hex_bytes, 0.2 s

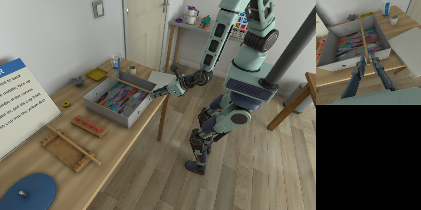R 38 547 637, -65 68 33, 44 0 90, 24. Base. Camera 641, 7 70 71, 100 -9 0

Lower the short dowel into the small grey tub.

7E580581E7EC9757F0D2A800800800
